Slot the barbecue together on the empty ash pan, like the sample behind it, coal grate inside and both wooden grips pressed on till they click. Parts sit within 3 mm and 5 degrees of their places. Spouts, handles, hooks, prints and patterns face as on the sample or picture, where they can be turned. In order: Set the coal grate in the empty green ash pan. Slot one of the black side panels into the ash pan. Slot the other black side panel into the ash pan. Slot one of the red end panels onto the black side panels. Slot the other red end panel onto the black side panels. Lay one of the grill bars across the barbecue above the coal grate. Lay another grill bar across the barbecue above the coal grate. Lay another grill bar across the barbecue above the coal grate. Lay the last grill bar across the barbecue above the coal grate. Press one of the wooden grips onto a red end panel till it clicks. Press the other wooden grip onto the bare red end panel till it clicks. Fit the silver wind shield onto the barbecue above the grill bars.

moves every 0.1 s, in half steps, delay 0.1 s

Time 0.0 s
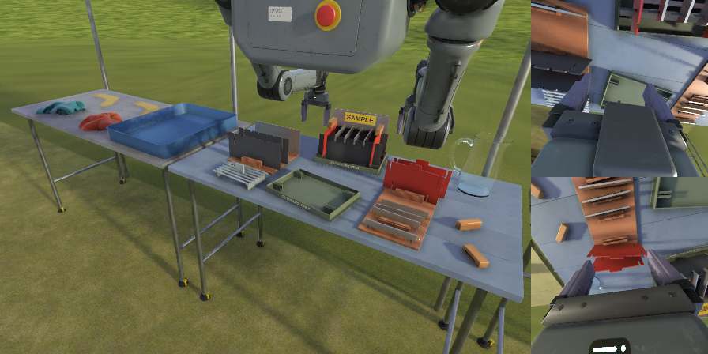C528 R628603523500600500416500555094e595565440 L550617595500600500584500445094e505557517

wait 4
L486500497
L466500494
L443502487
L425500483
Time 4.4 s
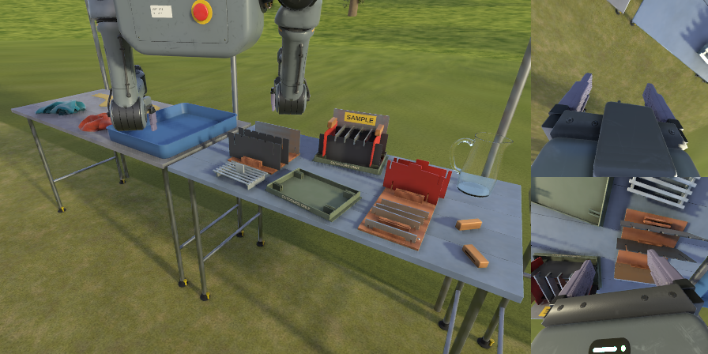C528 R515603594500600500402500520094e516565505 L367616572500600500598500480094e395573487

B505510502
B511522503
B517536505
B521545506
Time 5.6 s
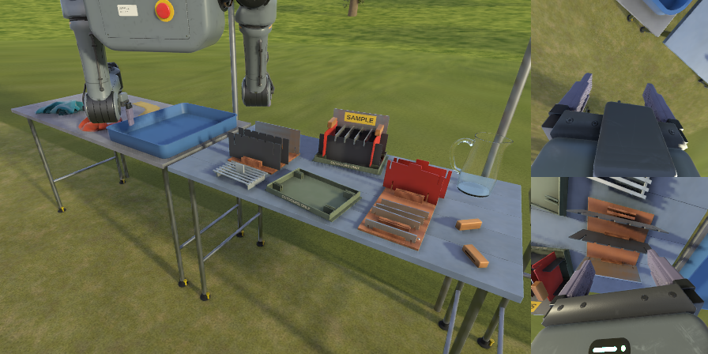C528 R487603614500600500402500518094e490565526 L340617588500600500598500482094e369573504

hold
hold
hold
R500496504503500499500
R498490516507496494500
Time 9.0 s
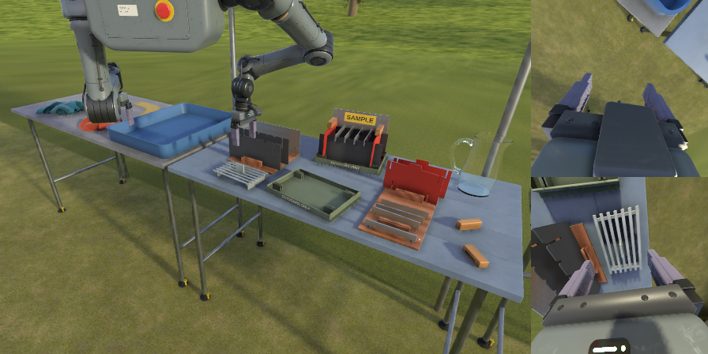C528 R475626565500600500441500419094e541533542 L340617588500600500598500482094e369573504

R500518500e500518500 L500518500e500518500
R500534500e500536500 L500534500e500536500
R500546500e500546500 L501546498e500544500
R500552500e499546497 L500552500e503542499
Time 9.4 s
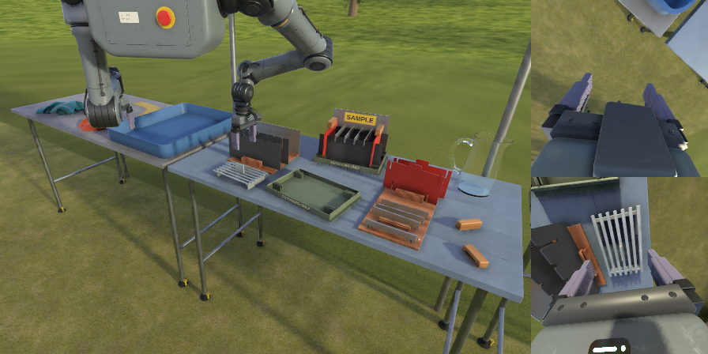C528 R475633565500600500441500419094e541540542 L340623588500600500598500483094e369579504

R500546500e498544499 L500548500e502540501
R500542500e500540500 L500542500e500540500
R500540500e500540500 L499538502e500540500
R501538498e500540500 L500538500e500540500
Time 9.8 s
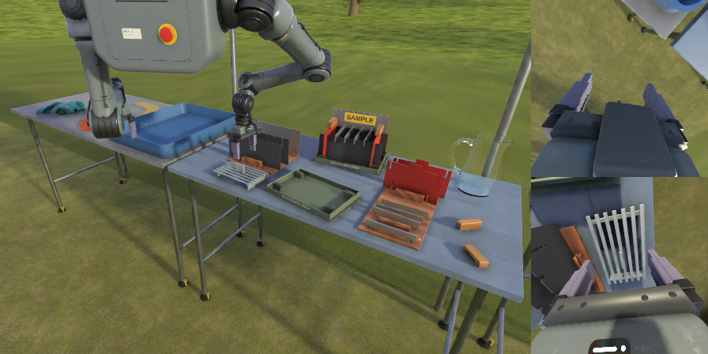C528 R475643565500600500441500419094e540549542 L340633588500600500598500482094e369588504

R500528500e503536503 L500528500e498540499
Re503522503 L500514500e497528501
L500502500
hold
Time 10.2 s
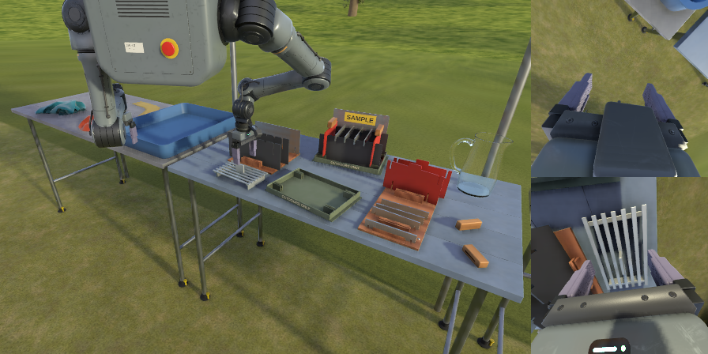C528 R475646565500600501441500419094e541554542 L340637588500600500598500482094e369594504

hold
hold
R489508507498502499460
R479516516498502499460
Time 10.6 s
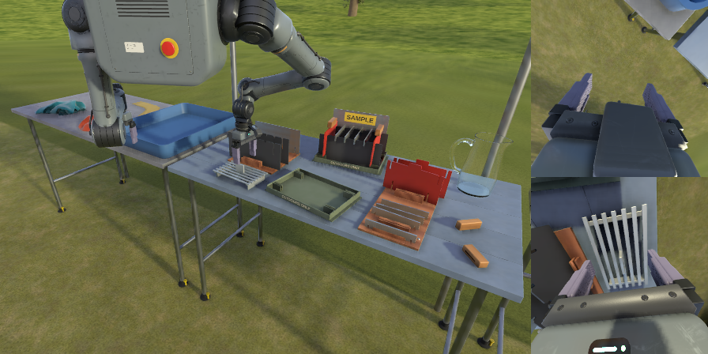C528 R474647565500600500440500420094e540554543 L340637588500600500598500482094e369593504

R471528519500502500460
R474540518
R483544511500500500460
R494542504500500500466
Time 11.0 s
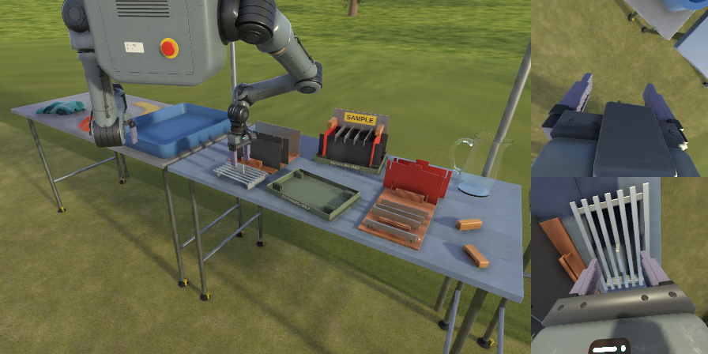C528 R469655569500600499440500420055e533558545 L339637588500600500598500482094e369593504

R500534500
R500526500
R500514500
hold
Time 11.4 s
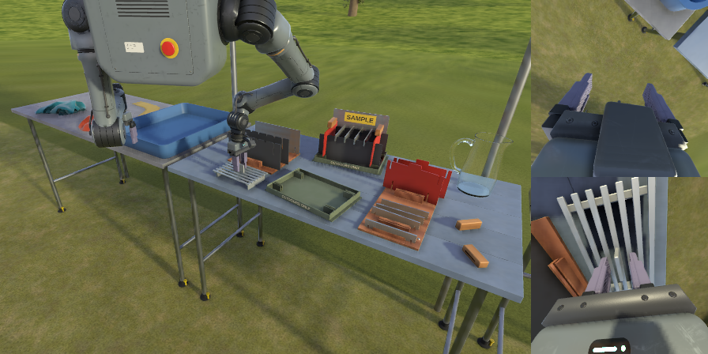C528 R469661569500600499440500420036e532561544 L340637588500600500598500482094e369593504

hold
R500500500500500500464
hold
hold
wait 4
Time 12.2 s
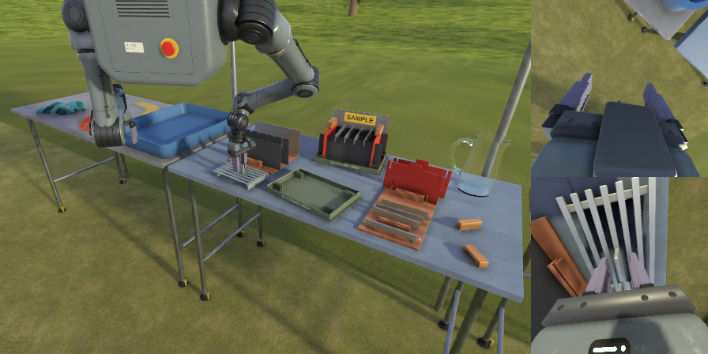C528 R469661569500600499440500420031e532561544 L340637588500600500598500482094e369593504

hold
hold
hold
hold
hold
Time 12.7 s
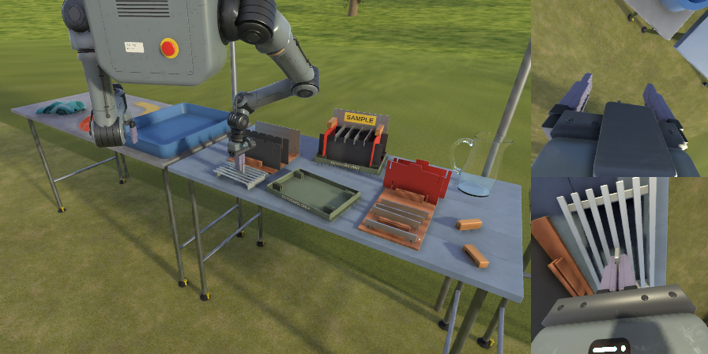C528 R469660569500600499440500420007e532560544 L340637588500600500598500482094e369593504

R503486499
R507468498
R522442498500502500500
R540422496e549458495
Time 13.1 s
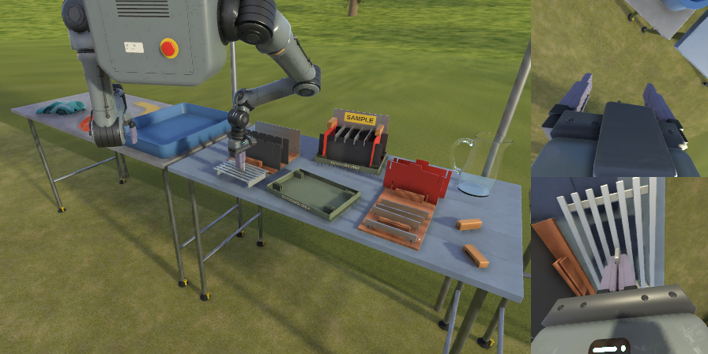C528 R472652568500600499439500421007e535558544 L339637588500600500598500483094e369593504

R555416491500504500500e559440497
R561418491500504500500e563420502
R571426486500504500500e566416490
R580434485500504500500e567418474
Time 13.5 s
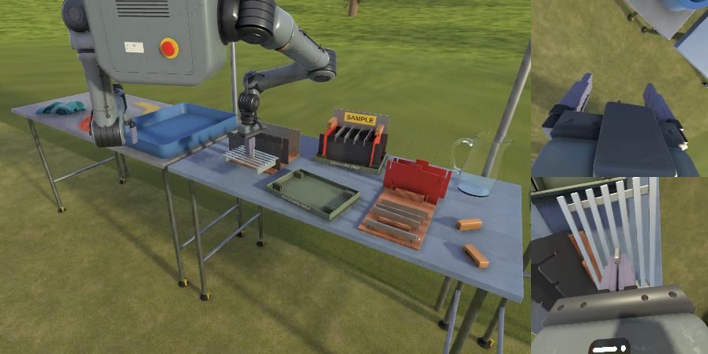C528 R484637566500600500437500422007e549542542 L339637588500600500598500483094e369593504

R585442483500504500500e564426460
R587448484500504500500e562440444
R592460483500504500500e556454429
R592472481500506500500e551464421
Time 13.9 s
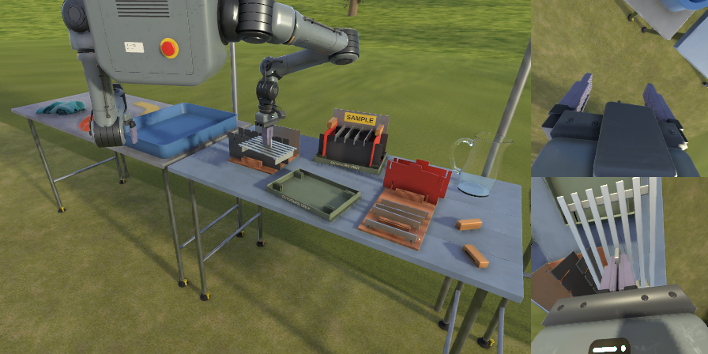C528 R504626563500600500435500424007e563529530 L340637588500600500598500482094e369593504

R581494483e539474431
R564518488e520492452
R534536494500502500500e505514474
R511544500
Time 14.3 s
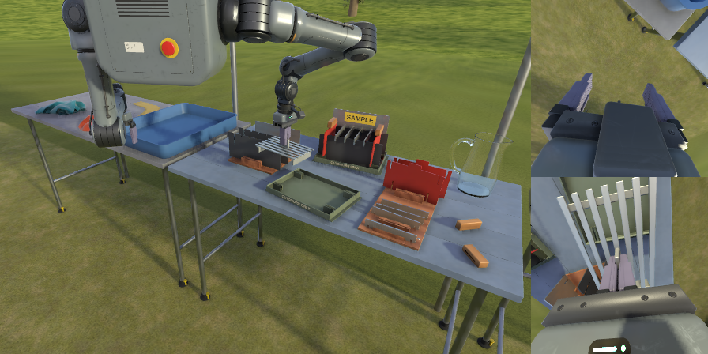C528 R518629560500600500433500426007e569527519 L340637588500600500598500483094e369593504

R499548502
R500548500
R502556490
R499566480484498498500
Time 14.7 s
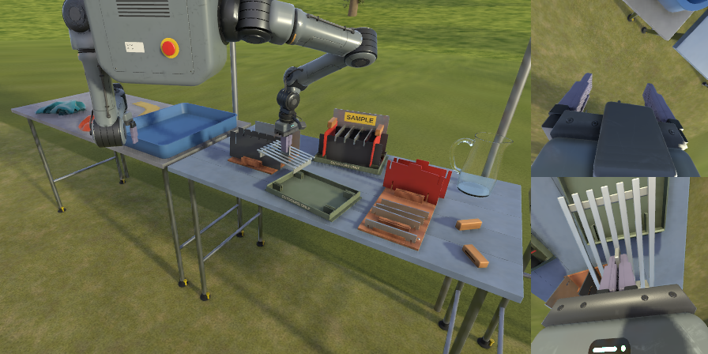C528 R519639560499600502432501427007e568532518 L340637588500600500598500482094e369593504

R493550502
R500530504
R503516499
hold
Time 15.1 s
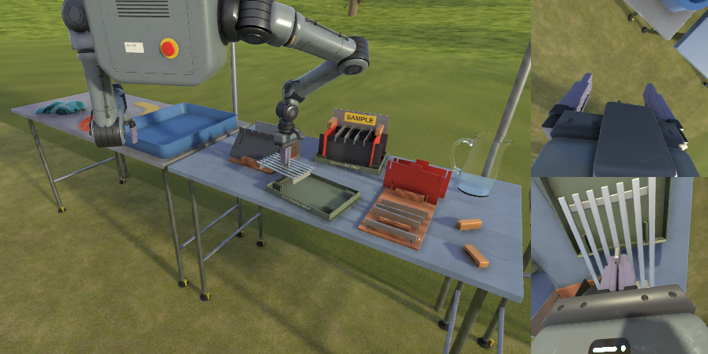C528 R518648560500600499433500426007e565536521 L340637588500600500598500482094e369593504

hold
hold
R512496490
R526496478
R543498459498500499500
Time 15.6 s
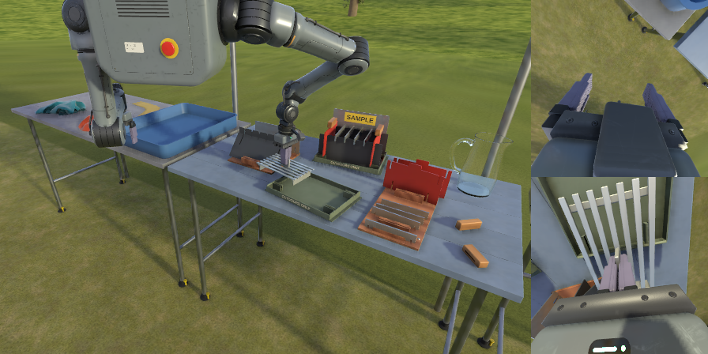C528 R519648559500600500433500426007e567535518 L339637588500600500598500483094e369593504

R556498446
R567496440499500497500
R573496436
R571498435
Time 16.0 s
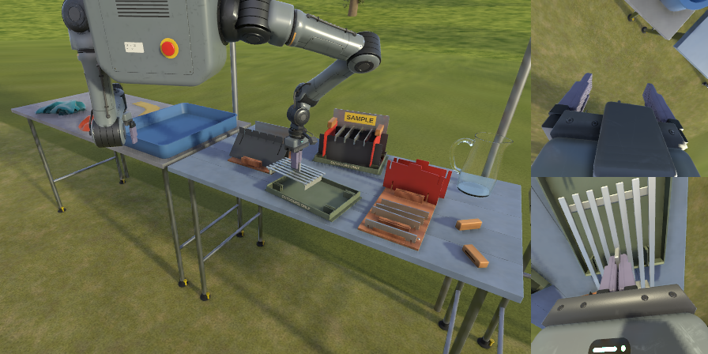C528 R532648547501600499433500426007e572530504 L340637588500600500598500482094e369593504

R566500439498500499500
R546516457e504488474
R525534479e499502504
R508534495501500498500e495514513
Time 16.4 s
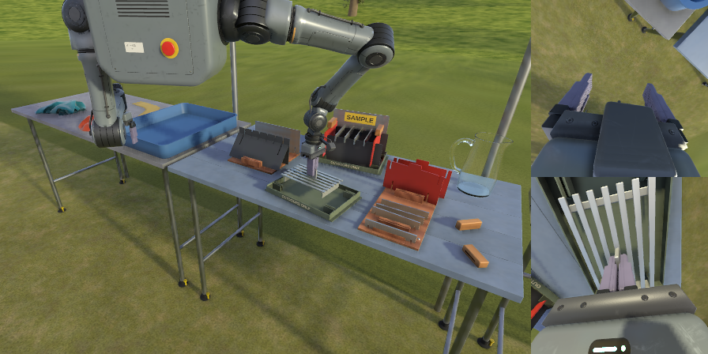C528 R544651536501600498433499426007e574526497 L340637588500600500598500482094e369593504

R503524499
R500512500
hold
hold
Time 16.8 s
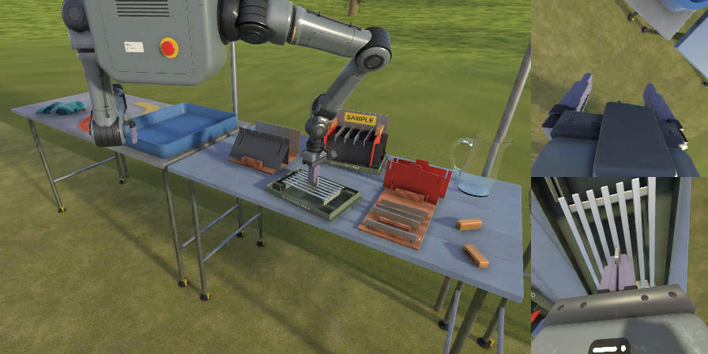C528 R545656535502600498433500426007e573529499 L339637588500600500598500482094e369593504

hold
hold
hold
R504496501
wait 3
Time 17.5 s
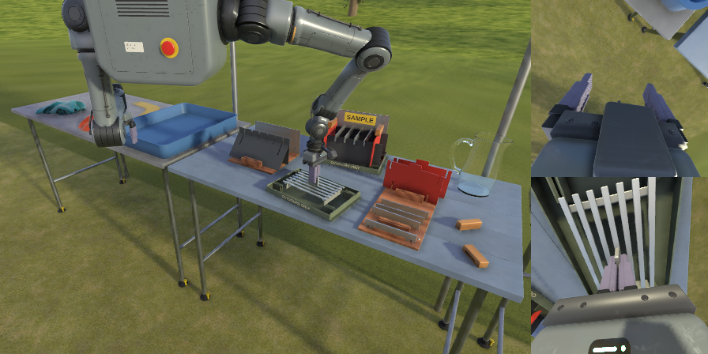C528 R545656535502600498433500426007e573529499 L340637588500600500598500482094e369593504

R499504504499500502500
R496508505
R497506503
R500506500500500500513
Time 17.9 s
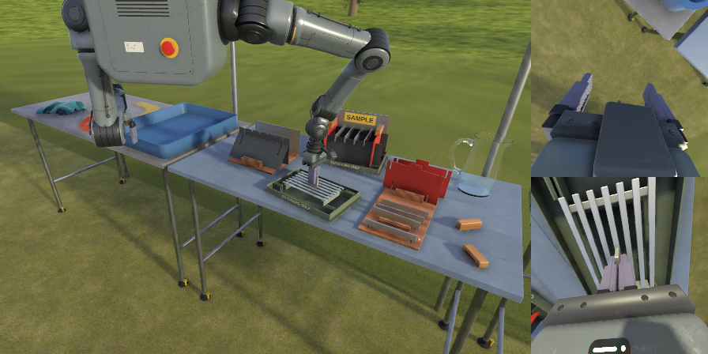C528 R544658536501600498433499426007e573530500 L339637588500600500598500483094e369593504

hold
R500500500
hold
hold
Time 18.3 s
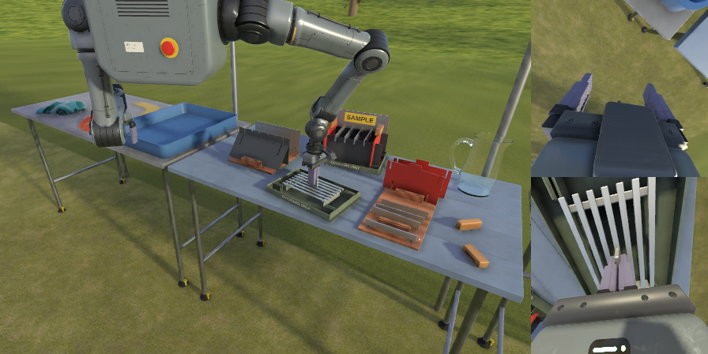C528 R545658536502600498433499426015e573530500 L340637588500600500598500482094e369593504

hold
R500496500
R500482500
R499464502500500500517
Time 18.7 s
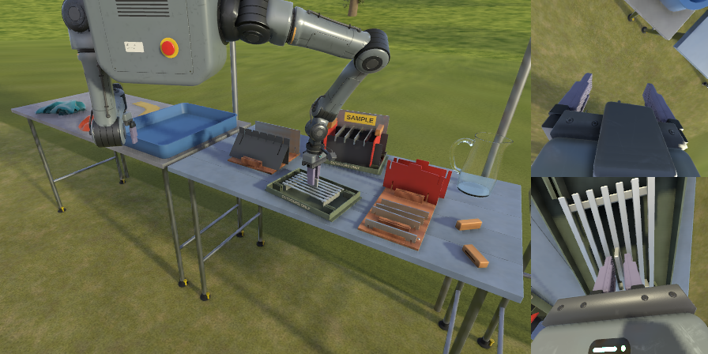C528 R544657536501600498433499426020e573529499 L339637588500600500598500482094e369593504

R488444515500498500500
R475432531
R460432549500496500500
R448440564500494500500
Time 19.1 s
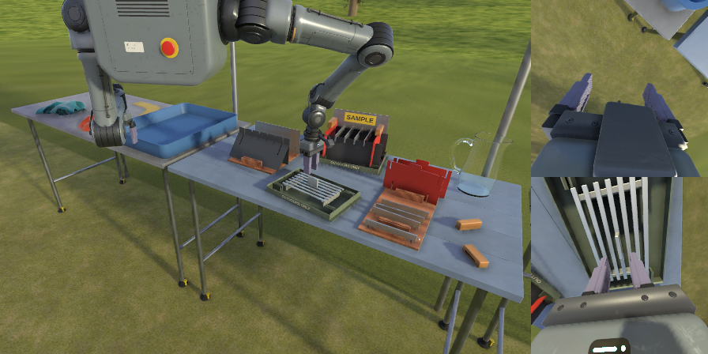C528 R539643542501600498434499425037e574525499 L340637588500600500598500483094e369593504

R441452572500492500500
R438460575499492502500e484508575
R434466578501494503500e477508583
R436472580502494501500
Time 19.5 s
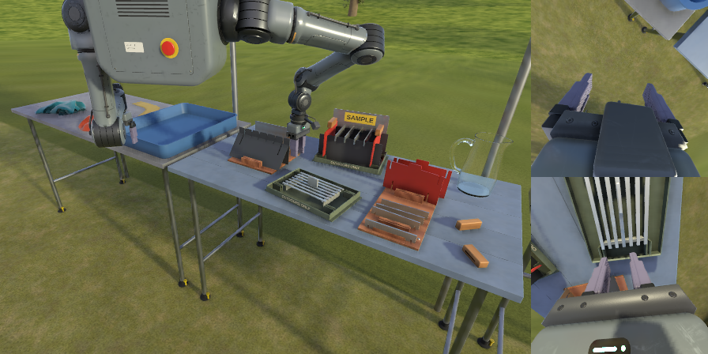C528 R524633561500600499439499421037e570527514 L340637588500600500598500482094e369593504

R434478580500492500500
R434480580500492500500
R433482582502494501500
R434486580502494501500
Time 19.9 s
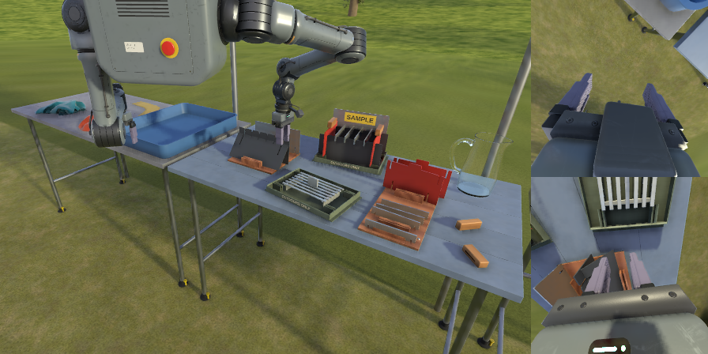C528 R511629576500600499443500418037e561530533 L340637588500600500598500482094e369593504

R436490579502494501500
R441494572500494500500e444502571
R454498555500496500500
R469498537500496500500
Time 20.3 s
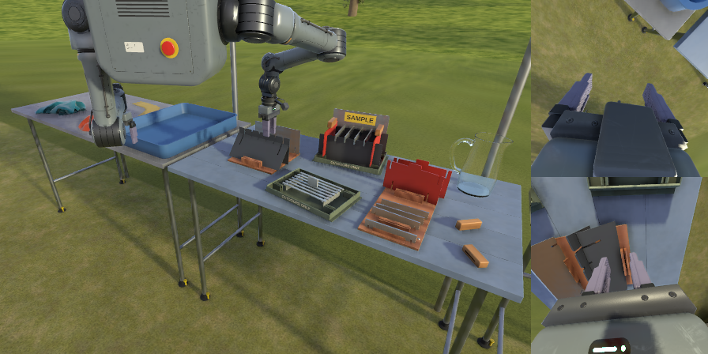C528 R497628592500600500446500416037e549531547 L339637588500600500598500482094e369593504

R485500516
R496500505
hold
hold
hold
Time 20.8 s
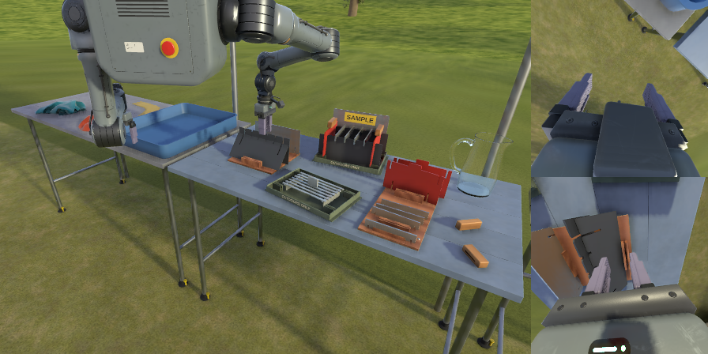C528 R496627594500600500447500415037e547532549 L340637588500600500598500482094e369593504

hold
R501502498
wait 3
R503500499
R505500498502502501500 B500500502
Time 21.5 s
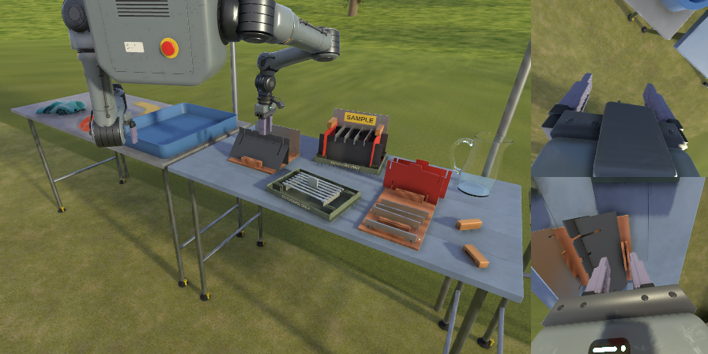C528 R496628593500600500447500415037e548532549 L340637588500600500598500482094e369593504

R507500494 B500500504
R510500491500502500500 B501501506
R515500489500504500500 B501502509
R518500487500504500500 B501502511
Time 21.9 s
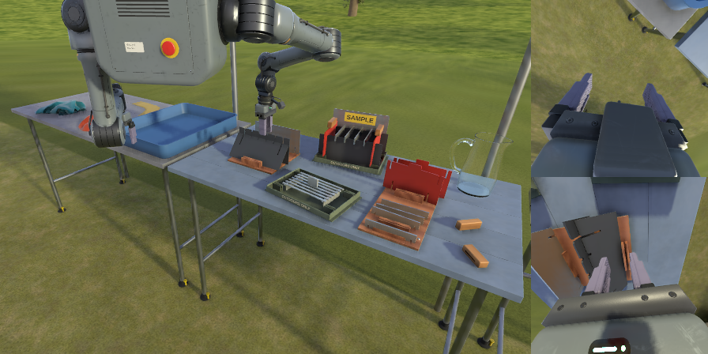C528 R497628593500600500447500415037e549532549 L338637587500600500599500484094e368593503

R521500484500504500500 B501502512
R526500482500506500500 B502502514
R527500480500508500500 B502503516
R527500478500508500500 B502503517
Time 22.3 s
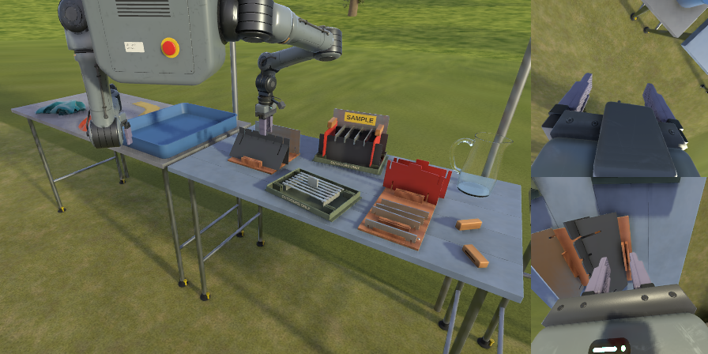C528 R497628593500600500447500415037e550531551 L333637584500600500599500488094e367593501

R531500475499508502500 B502503519
R535500475500508500500 B502504520
R538500474500508500500 B503504521
R535500470500508500500 B503504522
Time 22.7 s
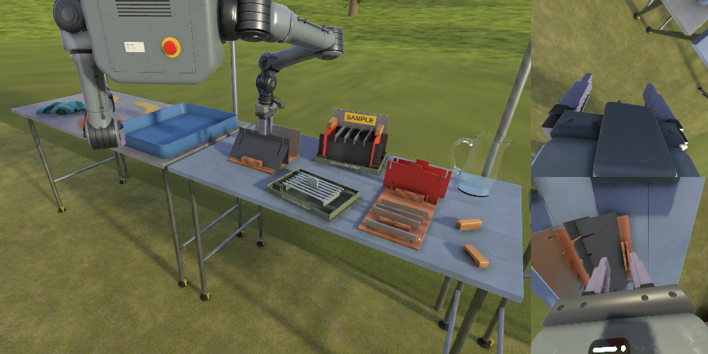C528 R497628593500600500446500416037e551530553 L327637580500600500600500494094e365593499

R539498470498508499500 B503504523
R539500470498510499500 B502504523
R539500470500510500500 B502504523
R542500469500510500500e531484463 B503504523
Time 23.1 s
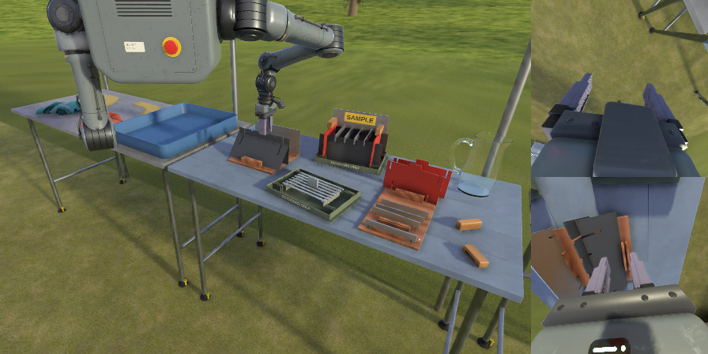C528 R497628593500600500447500416037e552529555 L318637573500600500600500502094e363593495

R540500468500510500500 B503504524
R538500472500510500500 B503504524
R537502469500508500500 B502504523
R538500472500508500500 B502504522
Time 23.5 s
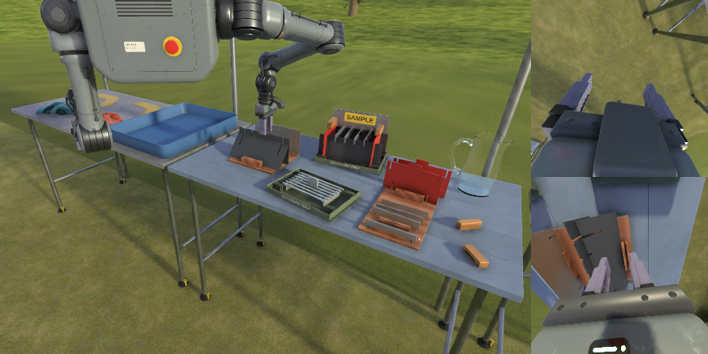C528 R497628593500600500446500416037e552526557 L312637567500600500600500508094e362593492

R538500474500508500500 B502504521
R533500474500508500500 B503503520
R531500475500508500500 B503503519
R530500477500508500500 B502503517
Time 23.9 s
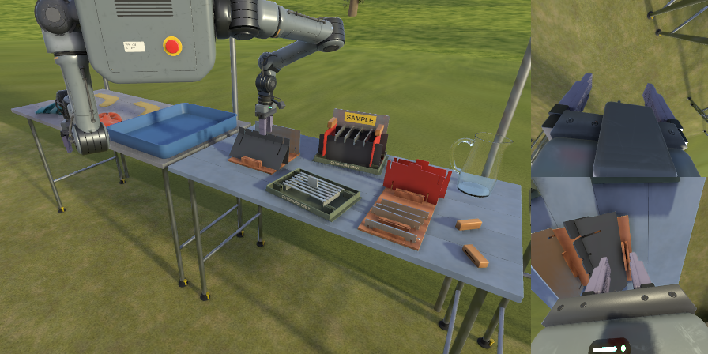C528 R497628593500600500447500415037e552524559 L306637561500600500599500514094e360593489

R527500480500506500500 B501503515
R524500481500506500500 B501503514
R521500484 B502502513
R518500487500504500500 B502502511
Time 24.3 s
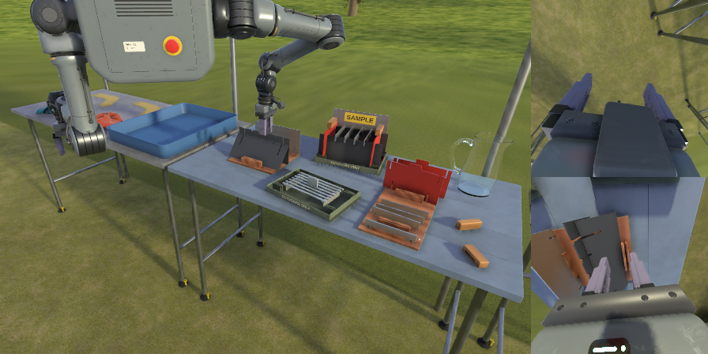C528 R497628593500600500447500415037e551522559 L301637555500600500598500519094e359593487

R514500490 B501501508
R510500491500502500500 B500501506
R508500495500502500500 B500501504
R505500498 B500501502
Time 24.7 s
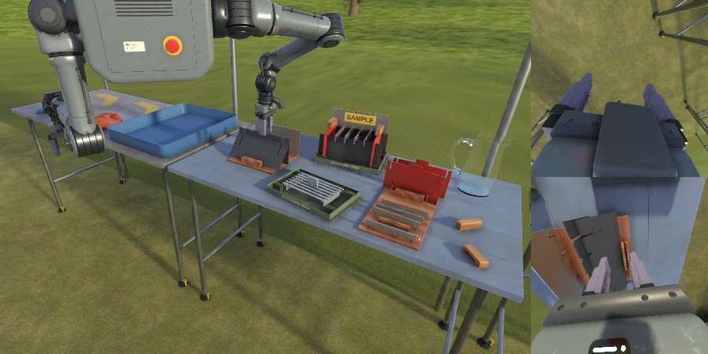C528 R497628593500600500447500415037e551521560 L300637553500600500598500521094e359593486

hold
hold
hold
R500500500500500500479
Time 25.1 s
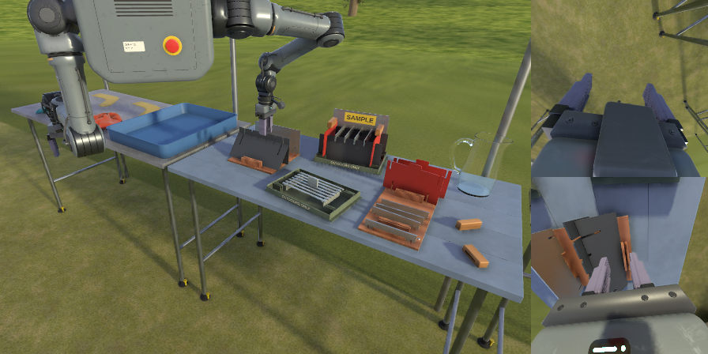C528 R497628593500600500447500415037e551521559 L299637553500600500598500521094e359593486

R503504497498502506500
R509508493498504512500
R519512490497506520500
R523518485496508528500
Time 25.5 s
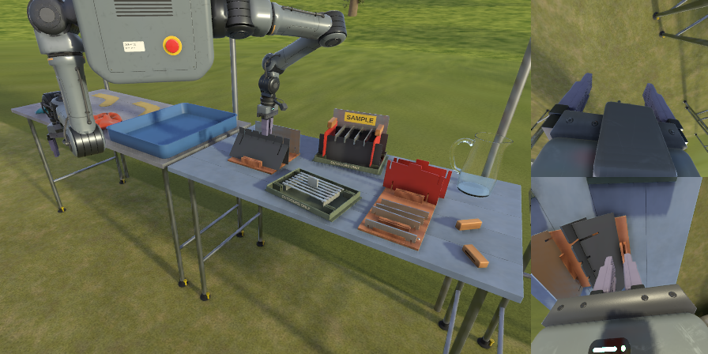C528 R499629591491600498445494417016e554519555 L299637553500600500598500521094e359593486

R527520485494510532500
R528520483496510535500
R527518485495510537500
R528518483495510537500
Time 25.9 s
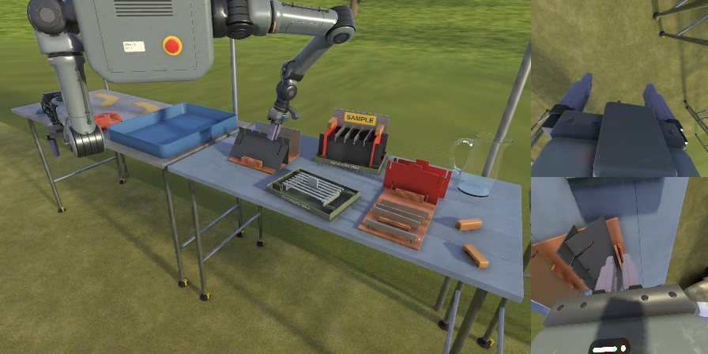C528 R505634588466594496443475422016e557516546 L299637553500600500598500521094e359593486

R527518485494510534500
R530518483494510534500
R529516485496510535500
R527516485496510535500
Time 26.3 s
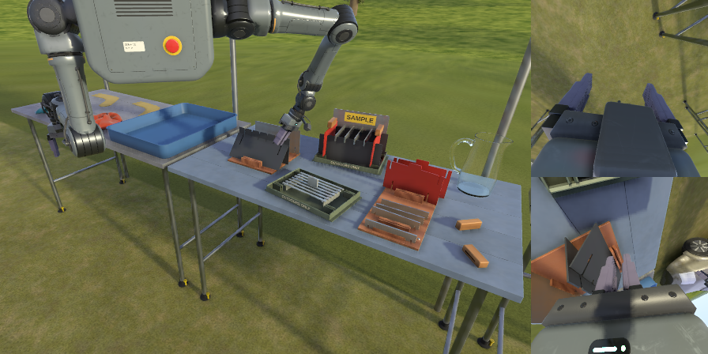C528 R511638585442582495446457428016e558516545 L299637553500600500598500522094e359593486

R524514488494510534500
R521514491494510534500
R517514494494510532500
R517514496496508528500
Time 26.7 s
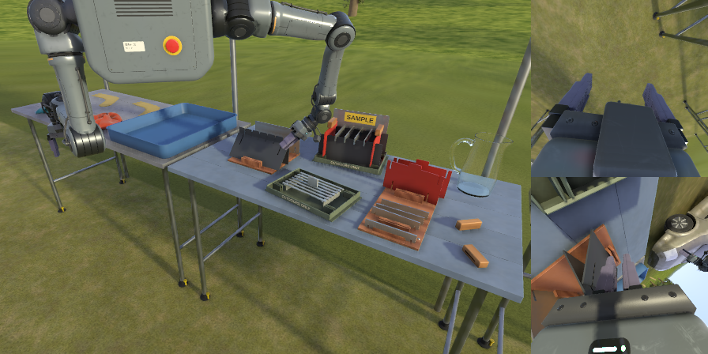C528 R516641583423564497453441434016e556523548 L299637553500600500598500521094e359593486

R521526501496506522500
R525544507499504515500
R520556516
R513558522
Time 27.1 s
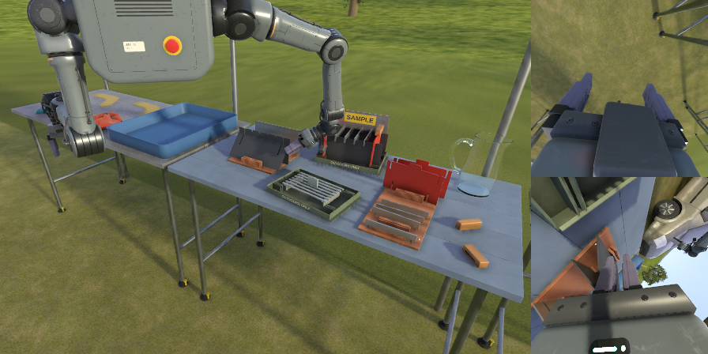C528 R521649584416555498459435436016e551537551 L299637553500600500598500521094e359593486

R508550524
R506538519
R504520512
hold
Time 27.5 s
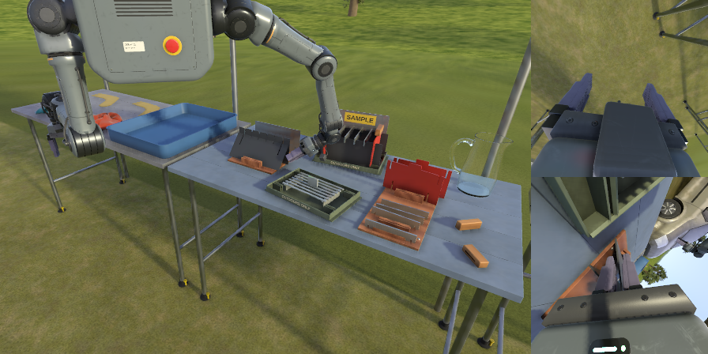C528 R522658588416555498459435436016e545548553 L299637553500600500598500521094e359593486

hold
R500500500
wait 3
R497500501
hold
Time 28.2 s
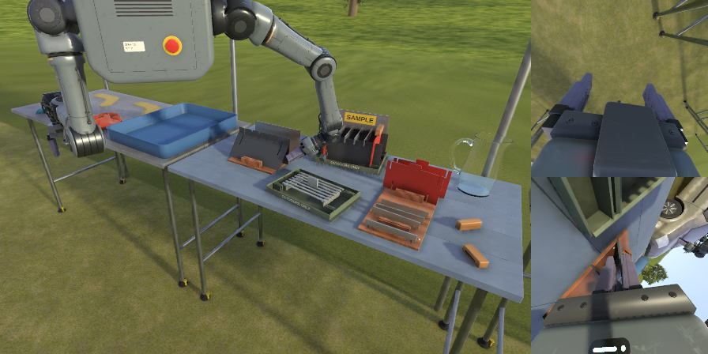C528 R522658588417555498459435436016e545548553 L299637553500600500598500521094e359593486

hold
hold
R492502504497500501500
R486502510
R480502514
